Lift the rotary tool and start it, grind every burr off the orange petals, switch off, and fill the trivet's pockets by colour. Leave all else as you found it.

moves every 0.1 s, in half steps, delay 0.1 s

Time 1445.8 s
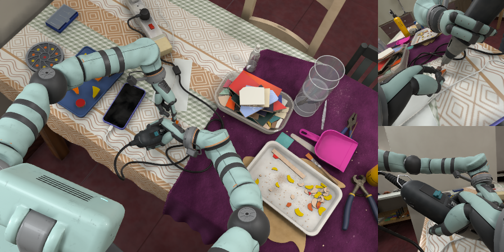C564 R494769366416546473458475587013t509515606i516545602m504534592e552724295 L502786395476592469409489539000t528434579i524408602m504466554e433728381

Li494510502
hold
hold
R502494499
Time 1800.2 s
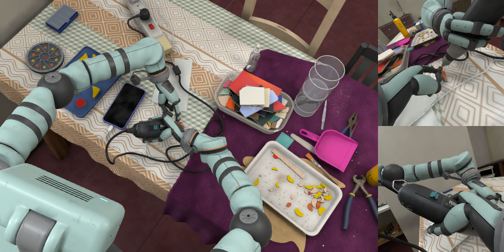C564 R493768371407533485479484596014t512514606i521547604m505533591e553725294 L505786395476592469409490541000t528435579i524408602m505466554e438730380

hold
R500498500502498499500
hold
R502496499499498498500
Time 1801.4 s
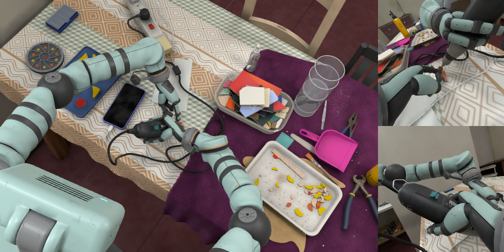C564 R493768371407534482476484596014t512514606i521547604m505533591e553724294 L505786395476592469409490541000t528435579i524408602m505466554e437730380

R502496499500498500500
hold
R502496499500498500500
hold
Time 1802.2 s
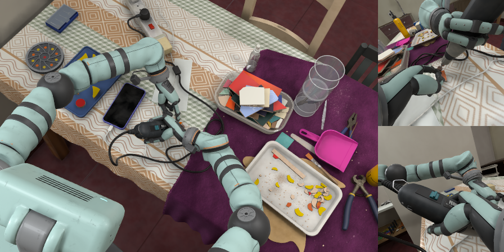C564 R494768370408534481474484595014t512514606i521547604m505533591e552724295 L505786396476592469409490541000t528435579i524408602m505466554e437730380

hold
R502496499500498500500
hold
hold
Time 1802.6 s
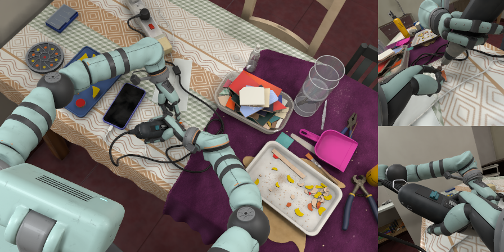C564 R494768370408533480474484595014t512514606i521547604m505533591e552724295 L505786396476592469409490541000t528435579i524408602m505466554e437730380

R502496499500498500500
hold
R500496497502498499500 Li493511503
hold
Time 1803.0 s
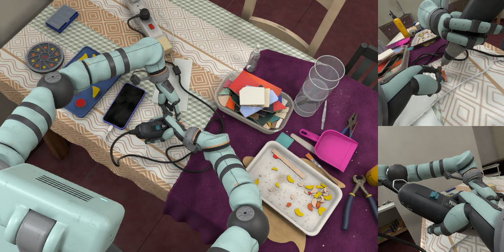C564 R494768370408533480473484595014t512514606i521547604m505533591e552724295 L505786396476592469409490541000t528435579i524408602m505466554e437730380

R500496500500498500500
hold
R502498499500498500500
hold
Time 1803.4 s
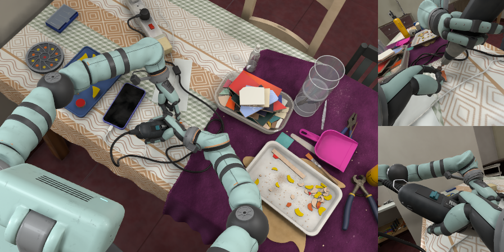C564 R494768370408533479472484595014t512514606i521547604m505533591e552724295 L505786396476592469409490541000t528435579i524408602m505466554e437730380

hold
R500496497502498499500
hold
R502496499500498500500
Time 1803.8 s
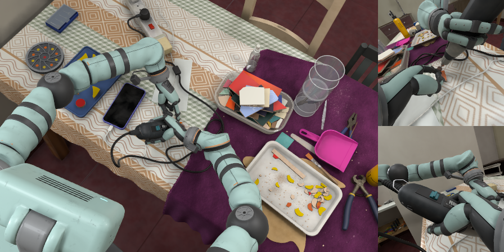C564 R494768370408534478472484595014t512514606i521547604m505533591e552724295 L505786396476592469409490541000t528435579i524408602m505466554e437730380

R502496499500496500500
hold
hold
hold
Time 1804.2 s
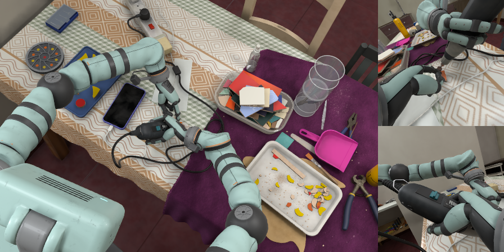C564 R494768370409534477470484594014t512514606i521547604m505532591e551724295 L505786396476592469409490541000t528435579i524408602m505466554e437730380

Li494511503
R502496499500498500500
hold
hold
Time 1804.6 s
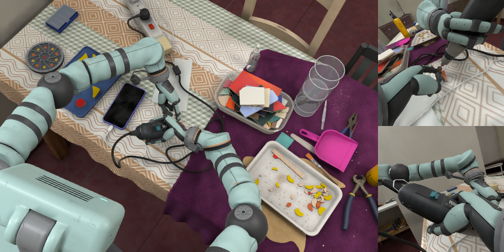C564 R494768370409533477470484594014t512514606i521547604m505532591e551724295 L505786396476592469409490541000t528435579i524408602m505466554e437730380

hold
hold
hold
R500496500502498499500
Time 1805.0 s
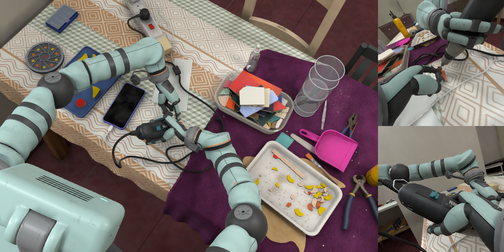C564 R494768370409533477470484594014t512514606i521547604m505532591e551724296 L505786396476592469409490541000t528435579i524408602m505466554e437730380

hold
R502496499500498500500
hold
R502498499500496500500
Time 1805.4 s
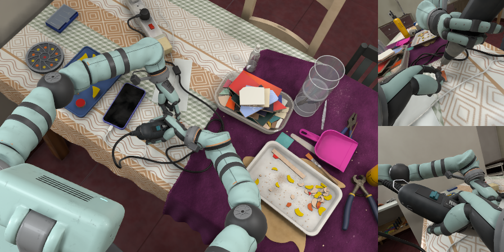C564 R495768370409533476469484594014t512514606i521547604m505532591e551724296 L505786396476592469409490541000t528435579i524408602m505466554e437730380

hold
R500496497
hold
hold
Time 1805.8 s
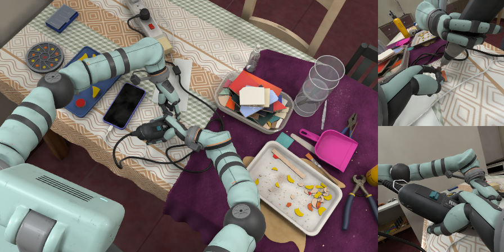C564 R495768369409533475468484594014t512514606i521547604m505532591e550724296 L505786396476592469409490541000t528435579i524408602m505466554e437730380

hold
hold
R502496499502498499500
hold
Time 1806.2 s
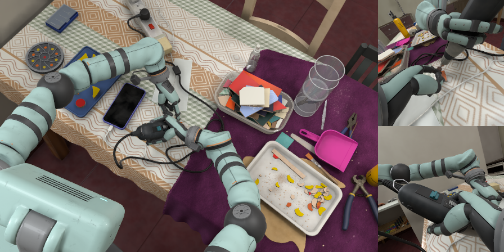C564 R495768369409533475468484594014t512514606i521547604m505532591e550724296 L505786396476592469409490541000t528435579i524408602m505466554e437730380

hold
R502496499500498500500
hold
hold
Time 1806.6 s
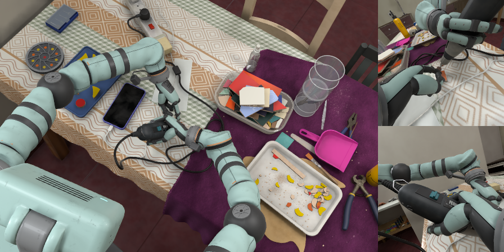C564 R495768369409534474467484593014t512514606i521547604m505532591e550724296 L505786396476592469409490541000t528435579i524408602m505466554e437730380

R499496498500498500500
hold
R502496499
hold
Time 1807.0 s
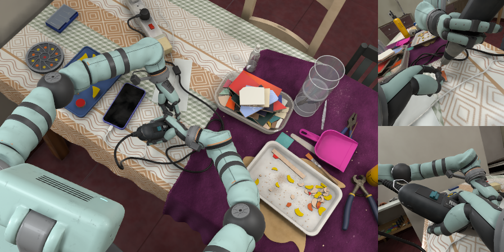C564 R495768369410534474467484593014t512514606i521547604m505532591e550724296 L505786396476592469409490541000t528435579i524408602m505466554e437730380

hold
hold
R500496500503498500500 Li493510503
hold
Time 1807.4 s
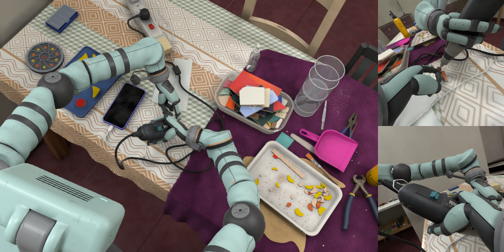C564 R495768369410533473467484593014t512514606i521547604m505532591e550725296 L505786396476592469409490541000t528435579i524408602m505466554e437730380

hold
hold
hold
hold
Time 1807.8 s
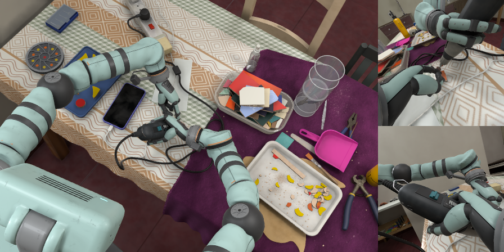C564 R495768369410534473467483593014t512514606i521547604m505532591e549725296 L505786396476592469409490541000t528435579i524408602m505466554e437730380

R500498497500498500500
hold
R500496500
hold
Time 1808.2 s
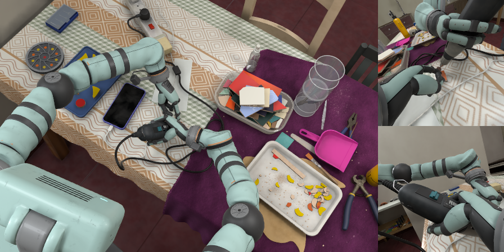C564 R495768369410533473466484593014t512514606i521547604m505532591e549725296 L505786396476592469409490541000t528435579i524408602m505466554e437730380

Li494511503
hold
hold
hold
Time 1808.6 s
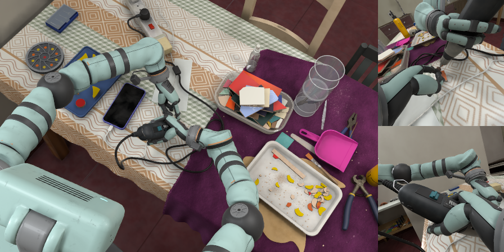C564 R495768369410533473466484593014t512514606i521547604m505532591e549725297 L505786396476592469409490541000t528435579i524408602m505466554e437730380

hold
hold
hold
hold
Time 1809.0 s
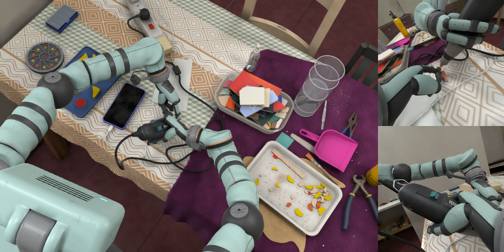C564 R495768369410533473466484593014t512514606i521547604m505532591e549725297 L505786396476592469409490541000t528435579i524408602m505466554e437730380

hold
hold
hold
hold
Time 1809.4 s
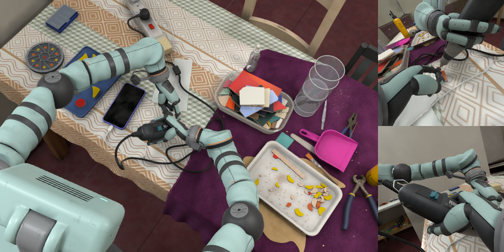C564 R495768369410533473466484593014t512514606i521547604m505532591e549725297 L505786396476592469409490541000t528435579i524408602m505466554e437730380

hold
R502498499500498500500
Li494510503
R502496499500496500500
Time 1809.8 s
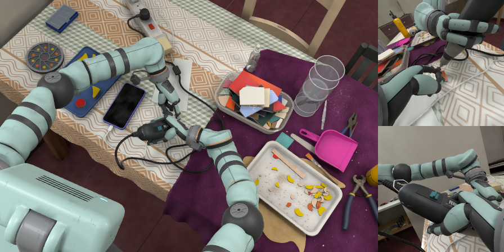C564 R495768369410533473466484593014t512514606i521547604m505532591e549725297 L505786396476592469409490541000t528435579i524408602m505466554e437730380

R502496496
R502496496500496500500
hold
hold
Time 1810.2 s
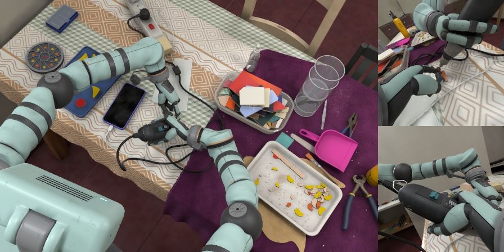C564 R496768369410533471464484592014t512514606i521547604m505532591e548725297 L505786396476592469409490541000t528435579i524408602m505466554e437730380

R500496500502498499500
hold
hold
hold
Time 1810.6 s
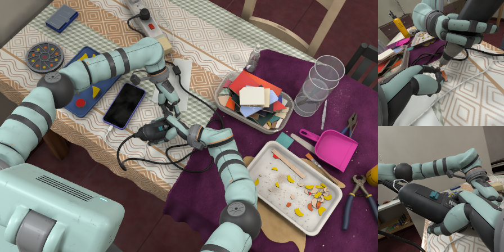C564 R496768369411534470464484592014t513514606i521547604m505532591e548725297 L505786396476592469409490541000t528435579i524408602m505466554e437730380

hold
hold
hold
hold
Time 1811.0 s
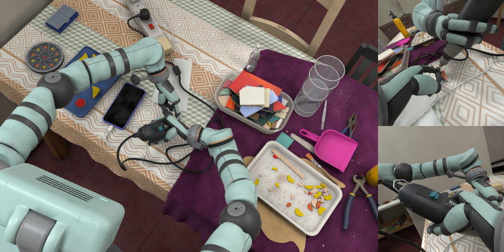C564 R496768369411534470464484592014t513514606i521547604m505532591e548725297 L505786396476592469409490541000t528435579i524408602m505466554e437730380

hold
hold
hold
hold
